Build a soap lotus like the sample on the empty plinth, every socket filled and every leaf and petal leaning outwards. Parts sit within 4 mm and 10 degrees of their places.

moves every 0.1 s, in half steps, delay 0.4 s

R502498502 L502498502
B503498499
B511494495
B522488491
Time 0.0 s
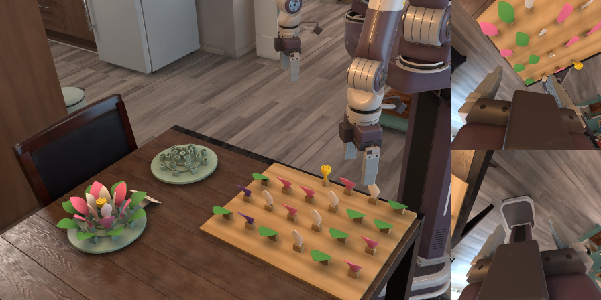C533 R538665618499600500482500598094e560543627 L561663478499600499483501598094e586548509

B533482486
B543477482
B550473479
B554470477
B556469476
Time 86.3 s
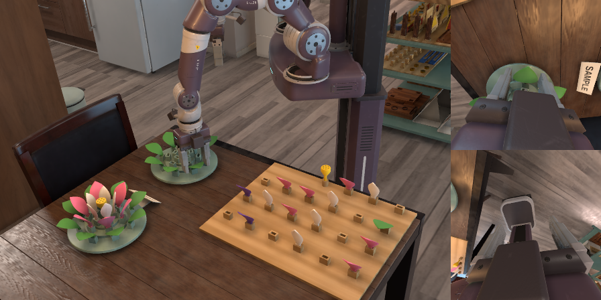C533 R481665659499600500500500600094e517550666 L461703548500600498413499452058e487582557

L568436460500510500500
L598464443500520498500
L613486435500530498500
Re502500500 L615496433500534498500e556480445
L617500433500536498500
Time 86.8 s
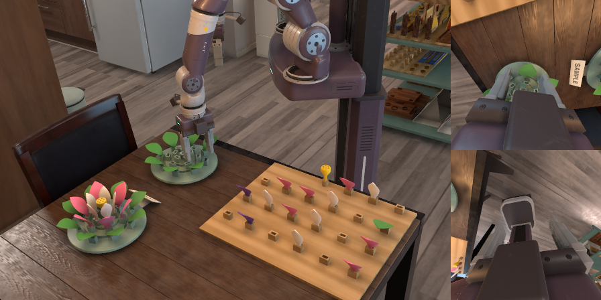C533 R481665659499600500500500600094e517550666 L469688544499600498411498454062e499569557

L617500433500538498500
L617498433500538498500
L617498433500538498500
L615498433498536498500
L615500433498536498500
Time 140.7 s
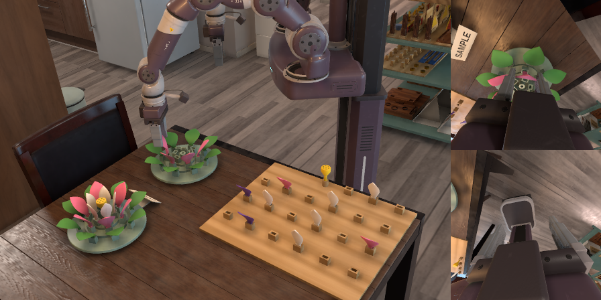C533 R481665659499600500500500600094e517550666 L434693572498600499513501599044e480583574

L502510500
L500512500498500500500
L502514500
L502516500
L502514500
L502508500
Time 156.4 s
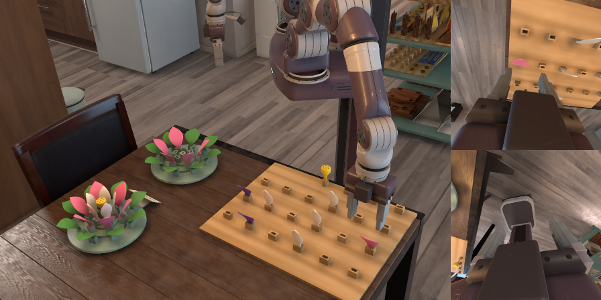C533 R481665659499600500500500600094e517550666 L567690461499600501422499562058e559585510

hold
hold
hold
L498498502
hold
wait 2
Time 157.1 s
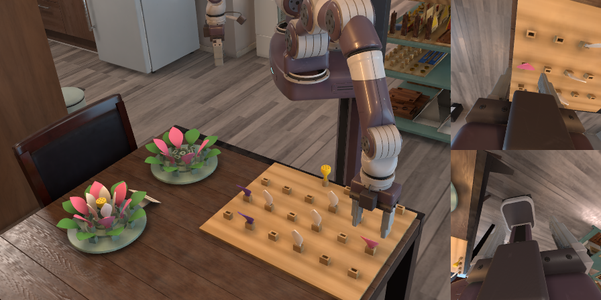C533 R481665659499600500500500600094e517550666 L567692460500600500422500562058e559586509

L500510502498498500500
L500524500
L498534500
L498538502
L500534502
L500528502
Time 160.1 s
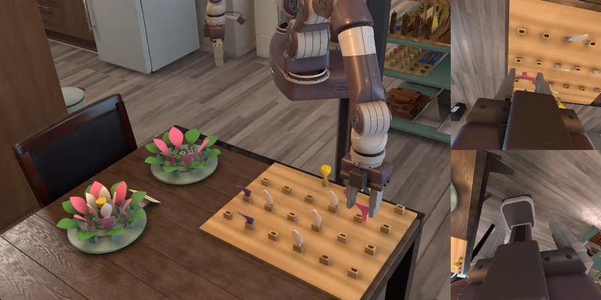C533 R481665659499600500500500600094e517550666 L556678470500600498432502574044e553572518

L413494590502580500500
L413494592504580502500
L413494592504580502500
L412494594502580502500
L412494596502580502500
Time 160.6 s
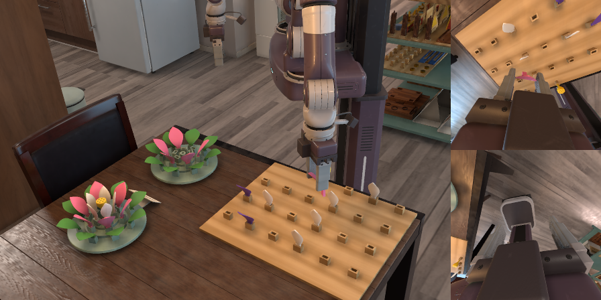C533 R481665659499600501500499600094e517550666 L534677493500600499495501600044e541562530

L412494598502580502500
L412494600504580502500
L412494602504580502500
L414494602504580502500
L418494602504580502500
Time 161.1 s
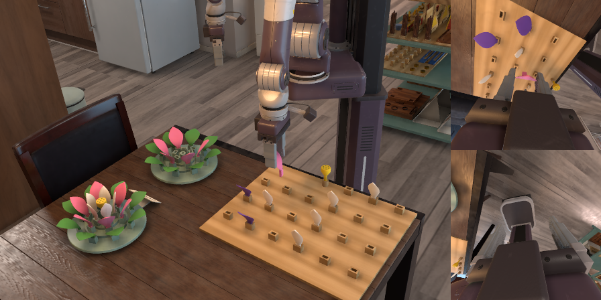C533 R481665659499600501500499600094e517550666 L510676518500600499563500578044e528557544

L419496605504578502500
L421494605504578502500
L422494603504580500500
L424494601504580500500
L426496601504578502500
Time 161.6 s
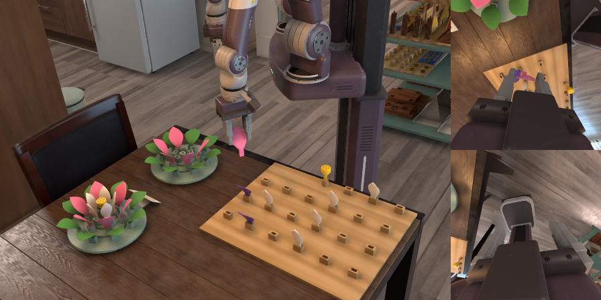C533 R481665659499600500500500600094e517550666 L488675545501600500599499517044e516555558

L426496603504572502500
L428496599504562500500
L440506583504540500500
L456518562504520502500
L477522534502508502500
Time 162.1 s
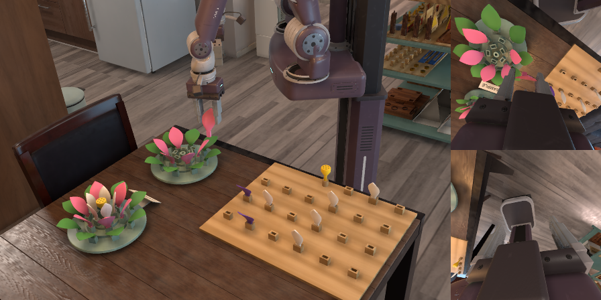C533 R481665659499600500500500600094e517550666 L470674569502600499590498456044e506557573

L493520513
L500512502
hold
hold
hold
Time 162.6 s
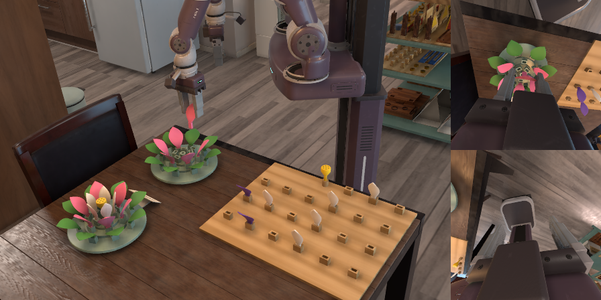C533 R481665659499600500500500600094e517550666 L460678582502600500579499439044e498562580

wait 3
L504498498
hold
L502498500
hold
L502500500
L502510500
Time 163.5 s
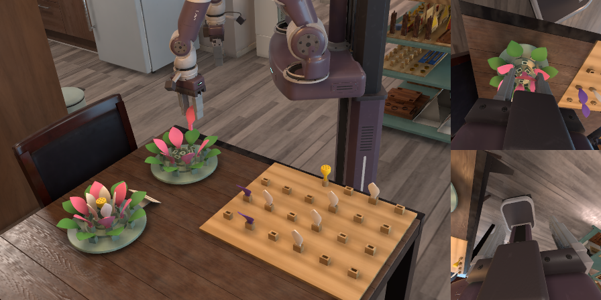C533 R481665659499600500500500600094e517550666 L460678582501600500579499439044e498563579

L504522500
L504538498500498502500
L502550498
L502552498
L502544500
L504530500
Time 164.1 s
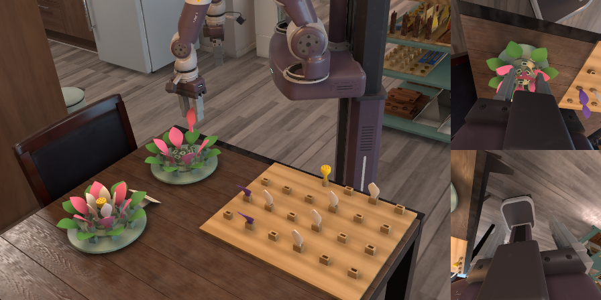C533 R481665659499600500500500600094e517550666 L460682582501600500579499439044e495566580

L504516500
hold
L502500500
hold
hold
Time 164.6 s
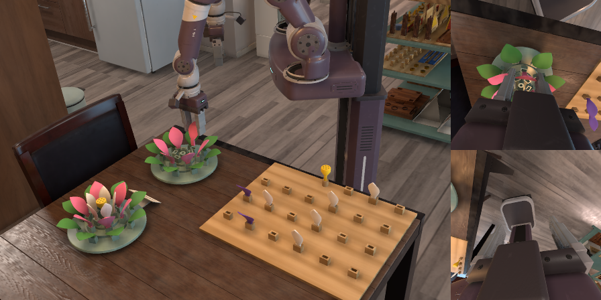C533 R481665659499600500500500600094e517550666 L460694582501600500580499440044e489573580

L500500500
L500502502
L500508502
L500516500
L502518500
L502518500
L502514500
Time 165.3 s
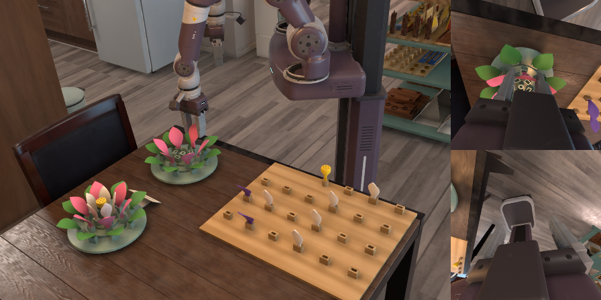C533 R481665659499600500500500600094e517550666 L460694582501600500580500440044e488574580

L502508500
L502502500
L502500500
hold
hold
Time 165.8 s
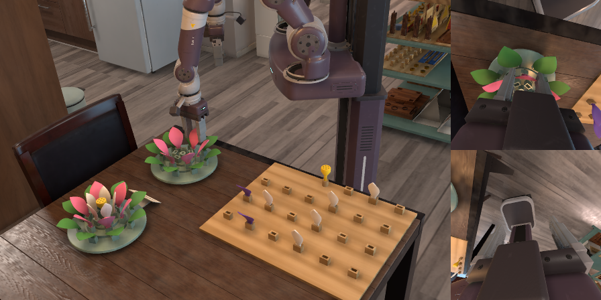C533 R481665659499600500500500600094e517550666 L460699582501600500580500440044e486577580

L502500500500500500510
hold
hold
hold
hold
hold
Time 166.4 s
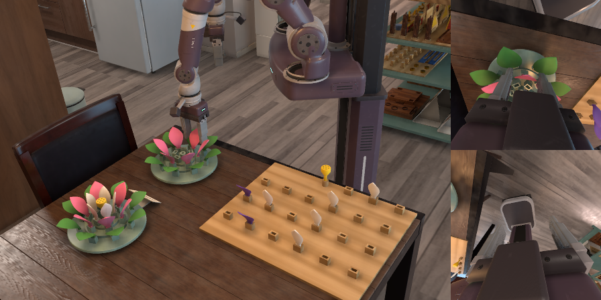C533 R481665659499600500500500600094e517550666 L460700582501600500580500440054e486578580

L502482500
L502462498
L507438491500498500500
L516428477500492500490
L531446453500468500500
L543474430498442498500
L548494422498428498500
L548500422498426500500
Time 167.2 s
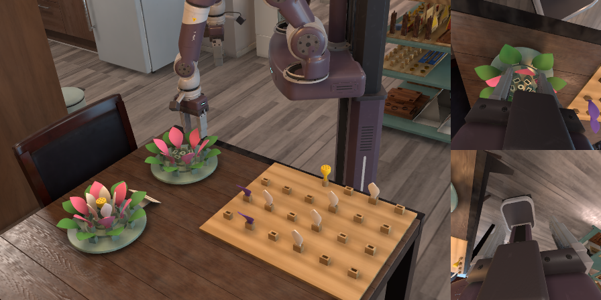C533 R481665659499600500500500600094e517550666 L461688580500600500581500442044e493569578

L552500421498424500500
L558500417498424498500
L567500412498424498500
L577500407498426500500
L583500408498430500500
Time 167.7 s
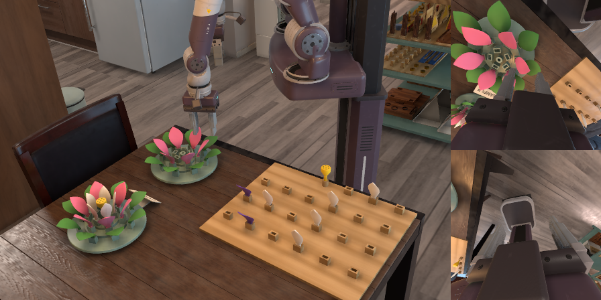C533 R481665659499600500500500600094e517550666 L473685560500600501600500498044e500564566

L589500412498432498500
L595502417498436498500
L600500423498438498500
L605500430498440498500
L611500436498440498500
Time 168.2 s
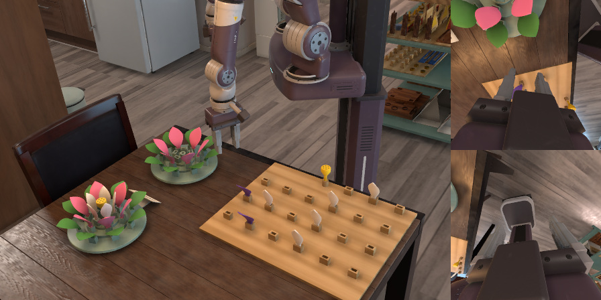C533 R481665659499600500500500600094e517550666 L492686536499600501580500560044e511562549

L614502445498440496500
L617500451498438496500
L619500459498436496500
L620500466498432496500
L621502474498428496500
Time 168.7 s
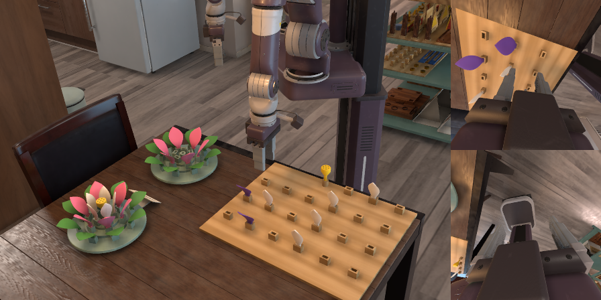C533 R481665659499600500500500600094e517550666 L517686519498600501542499591044e529562537

L618500481498426496500
L610500489498426496500
L601500492500424496500
L595502493500426496500
L589504497500432496500
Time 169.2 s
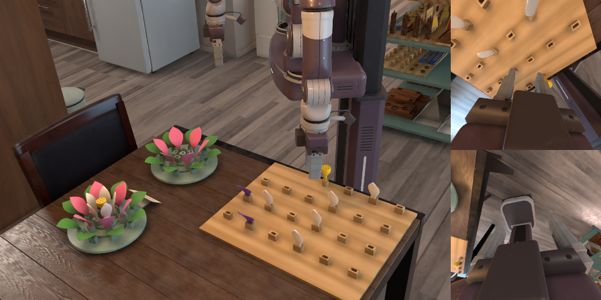C533 R481665659499600500500500600094e517550666 L548686509499600500482499598044e550563532

L577512497500450498500
L562522498500470498500
L536524500500486498500
L512520501
L500512502
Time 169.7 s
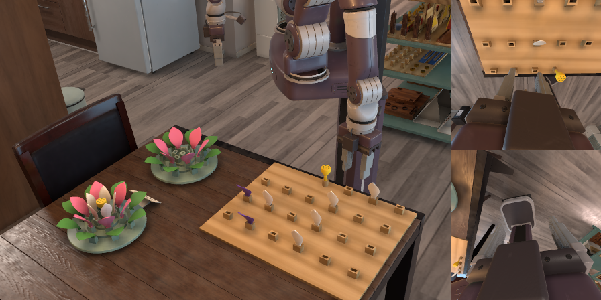C533 R481665659499600500500500600094e517550666 L573687506499600500427499568044e566566532

L500504502498500498500
hold
hold
hold
hold
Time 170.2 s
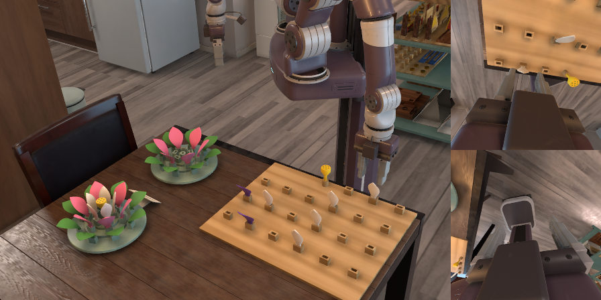C533 R481665659499600500500500600094e517550666 L579692506500600500421500561044e569570529

hold
L498498502
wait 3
L502508502
L504520500498500500500
L506530499
L504534500498502500500
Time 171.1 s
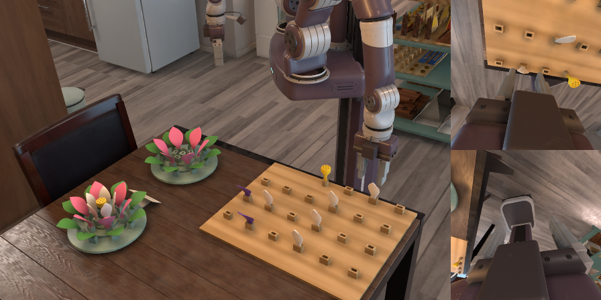C533 R481665659499600500500500600094e517550666 L579692506500600500421500561044e569570529

Re502500500 L502532502e512524477
L500522502
L500512502
hold
hold
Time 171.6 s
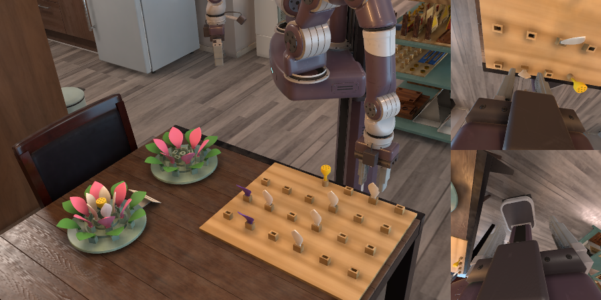C533 R481665659499600500500500600094e517550666 L580699506500600499421500561044e572576525

L500498502500500500460
L500498502500500500460
L500498502500500500460
L500498502500500500490
L500498502500500500490
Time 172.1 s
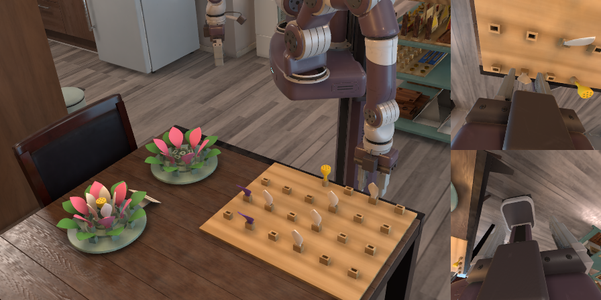C533 R481665659499600500500500600094e517550666 L580702506500600499421501562044e573577524

L500498502500500500490
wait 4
L500482502
L500462502
L500440502
L496422502
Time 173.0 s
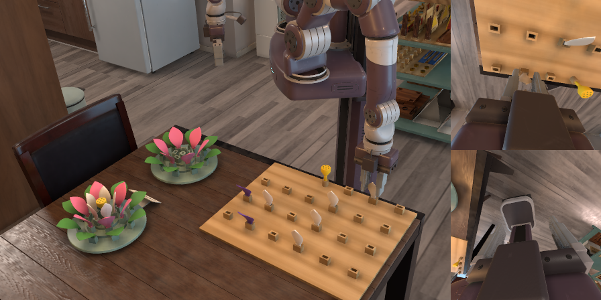C533 R481665659499600500500500600094e517550666 L580702506500600499421500562030e573577524

L478406504500506500500
L457404506500516500500
L435434506502540500500
L421470506502564502500
L417490506502574502500
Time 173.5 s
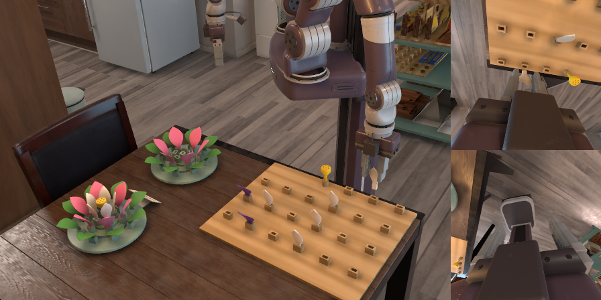C533 R481665659499600500500500600094e517550666 L578682506500600498423502564030e567564533

L419494508502576502500
L417494510502578504500
L412494514500578504500
L406494517500578502500
L402494521502578502500
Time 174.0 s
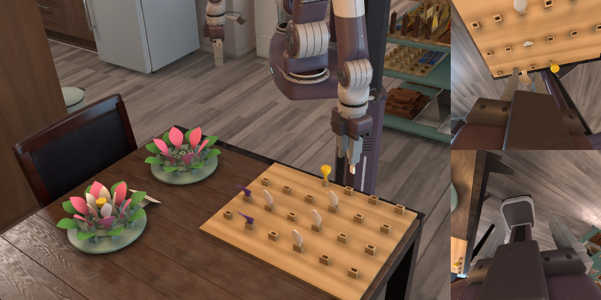C533 R481665659499600500500500600094e517550666 L559676507501600499464501593030e554556539

L397494526502576502500
L394494534502576504500
L391494542502578504500
L391494548502578502500
L392494554502578502500
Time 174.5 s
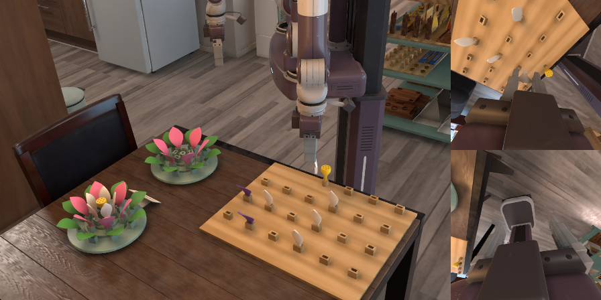C533 R481665659499600500500500600094e517550666 L534675512501600500533500594030e540555542

L396494558502578502500
L401494565504576504500
L407494569504576502500
L413494572504578502500
L419494572502578502500
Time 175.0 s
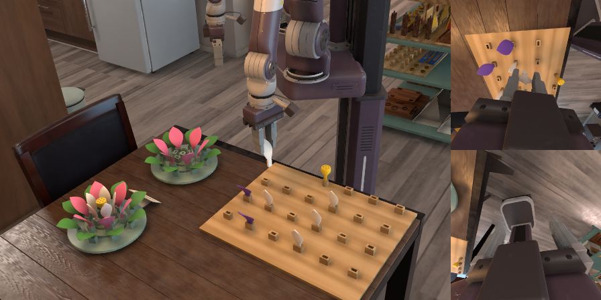C533 R481665659499600500500500600094e517550666 L506673524502600500587499550030e525554550

L429494571502576502500
L435494570504576502500
L441494569504578500500
L443494565502578500500
L450494561502576502500
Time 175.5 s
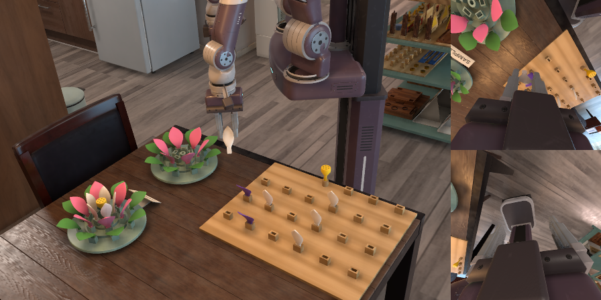C533 R481665659499600500500500600094e517550666 L482672545502600499597498476030e514555560

L454494560504576502500
L456494560502576500500
L456496558502572500500
L457504554502554500500
L463516549502534500500
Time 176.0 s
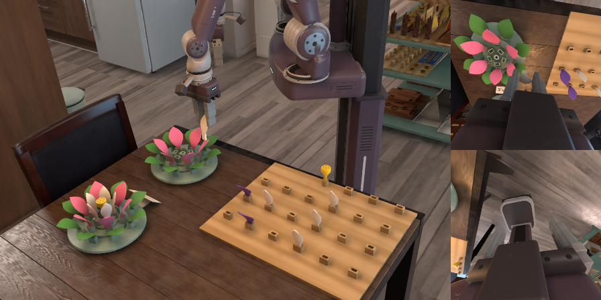C533 R481665659499600500500500600094e517550666 L469671559502600499564498423030e507556569

L477522530502516502500
L493520511502506502500
hold
hold
L502500500
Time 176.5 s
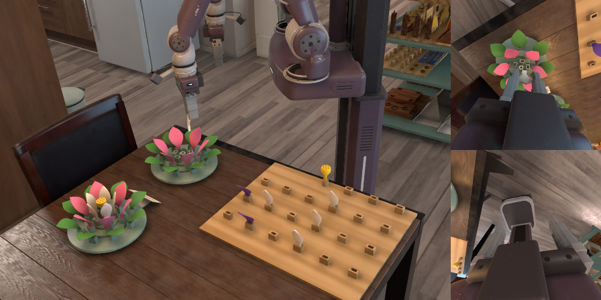C533 R481665659499600500500500600094e517550666 L459674572502600498527498404030e500560575

hold
hold
hold
hold
L504498500
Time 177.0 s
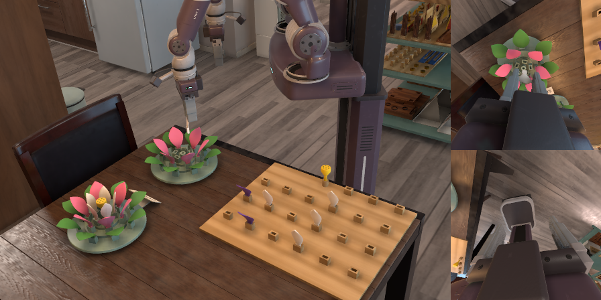C533 R481665659499600500500500600094e517550666 L459675572502600499527498404030e499561575

hold
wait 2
L502510500500498500500
L504522500
L504538500498496502500
L502550500
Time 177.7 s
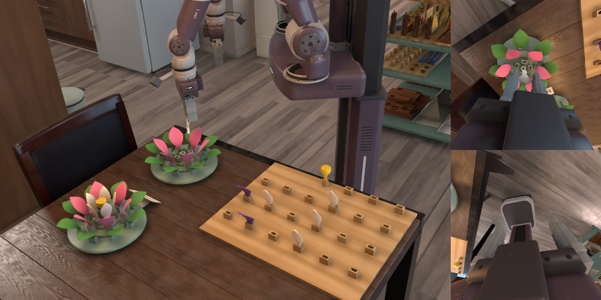C533 R481665659499600500500500600094e517550666 L460675572502600499527498404030e499561575

L502552500500498502500
L502542500
L502528500
L502516500
L502506500
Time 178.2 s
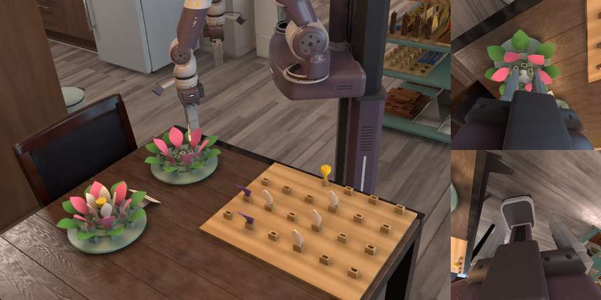C533 R481665659499600500500500600094e517550666 L460686572502600498530498404030e493567575

hold
hold
L502502500
L502506500500500502500
L502510500
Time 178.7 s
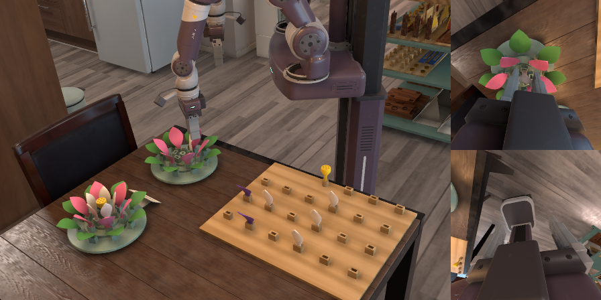C533 R481665659499600500500500600094e517550666 L460690572501600498530498405030e491570574

L502512500
L500514500
L502516500
L502514500
L502508500
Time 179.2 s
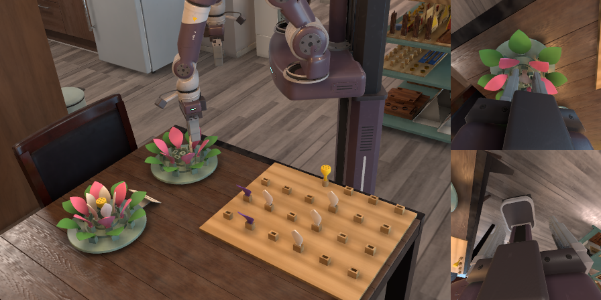C533 R481665659499600500500500600094e517550666 L460692572500600498530498405030e489572574

L502504500
hold
hold
hold
L502498500500500500510
